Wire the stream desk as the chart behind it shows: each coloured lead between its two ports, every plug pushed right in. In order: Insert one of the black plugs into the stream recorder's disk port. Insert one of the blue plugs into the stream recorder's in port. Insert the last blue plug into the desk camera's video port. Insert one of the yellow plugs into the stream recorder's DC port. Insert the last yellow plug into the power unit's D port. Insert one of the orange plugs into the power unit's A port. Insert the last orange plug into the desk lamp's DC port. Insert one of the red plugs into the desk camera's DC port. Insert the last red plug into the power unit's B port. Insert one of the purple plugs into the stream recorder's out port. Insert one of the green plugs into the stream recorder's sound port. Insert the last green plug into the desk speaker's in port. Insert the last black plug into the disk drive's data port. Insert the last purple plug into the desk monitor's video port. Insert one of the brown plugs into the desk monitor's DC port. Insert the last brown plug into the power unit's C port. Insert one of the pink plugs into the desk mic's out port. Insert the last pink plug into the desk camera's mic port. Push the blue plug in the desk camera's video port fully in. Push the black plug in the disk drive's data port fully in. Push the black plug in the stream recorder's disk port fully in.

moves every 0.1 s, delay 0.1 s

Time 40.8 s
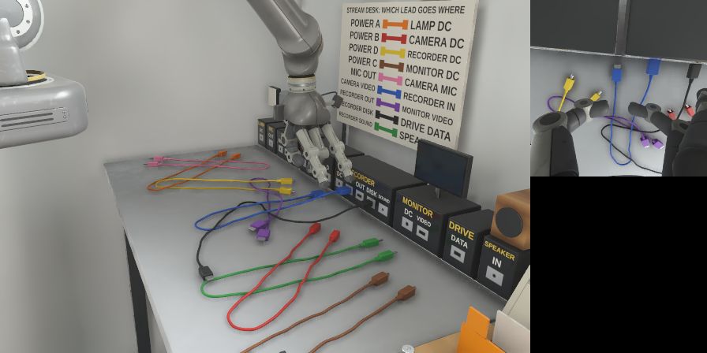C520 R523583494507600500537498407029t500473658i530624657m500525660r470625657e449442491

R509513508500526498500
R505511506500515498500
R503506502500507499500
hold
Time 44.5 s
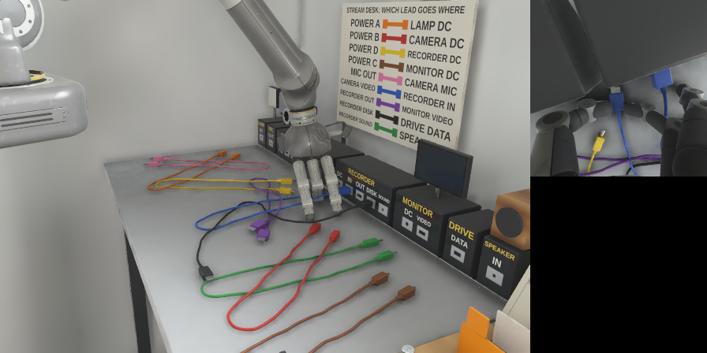C520 R529600496518598496504495400016t500478657i530600673m500517659r470617663e451459503

R499501502i500495503r500492506
R499498502
R499494501
R499490500i500496502r500492505
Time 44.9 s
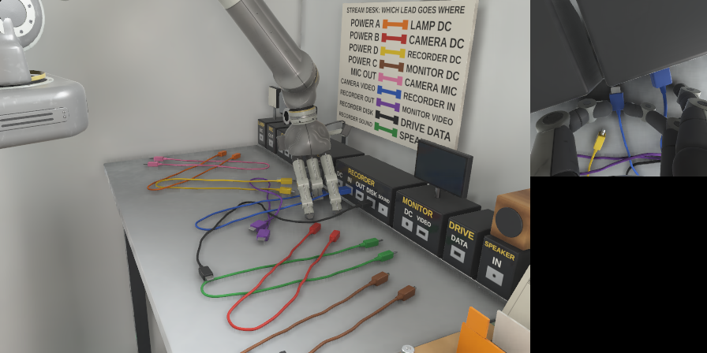C520 R529599497518598496505495400016t500478657i530597675m500517659r470614666e450459503

R498486499r500492505
R496484497t500507496i500498501m500489495r500492505
R491489490t500504498m500494498r500492505
R489495482
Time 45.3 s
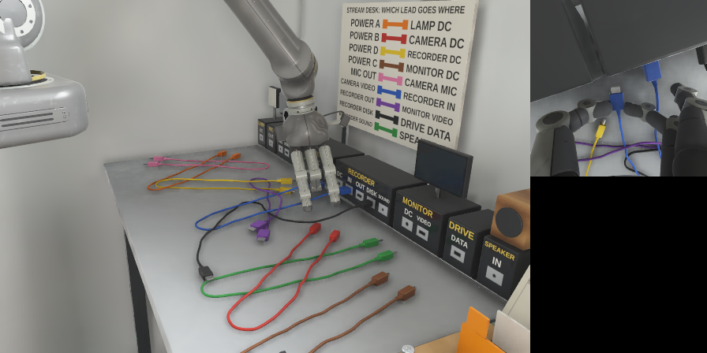C520 R526593495518598497505496400016t500478657i530594676m500517660r470603673e448452500

R490498476
R491498473m500493497r500499500
R491498471
R491498470
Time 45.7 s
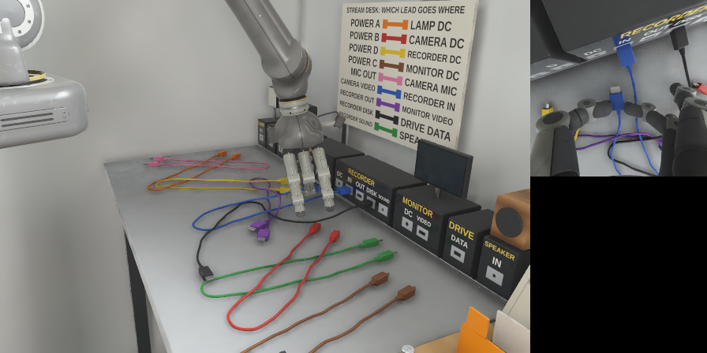C520 R522592483518598497505496400017t500478657i530594677m500518660r470599675e450446493

R491498469i500501500r500498501
R491498471t500505498m500491496r500497501
R492500473
R493504475r500497501
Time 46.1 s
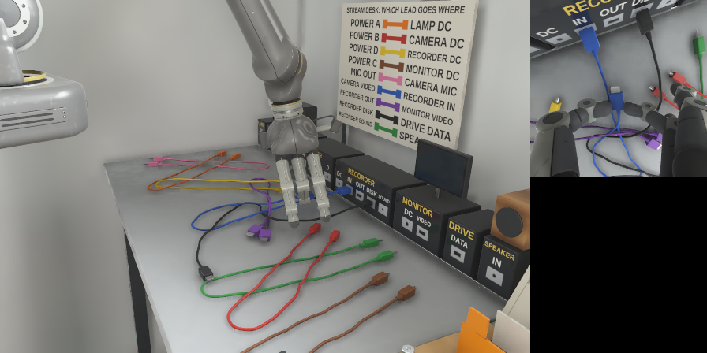C520 R518592470518598497505496400017t500478657i530595677m500518660r470596676e454440483

R495510482r500498501
R497514489
R498516495
R499514499
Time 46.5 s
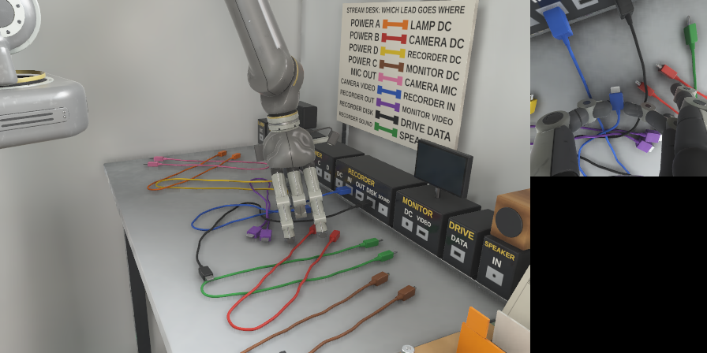C520 R517597465518598497504496400017t500478657i530595677m500517660r470596676e460442478

R499512499t500506498m500491496
R499512499i500500499m500490496r500499501
Rt500503498i500508496m500495497r500505498
R499509498t500497500i500517491m500503499r500514492
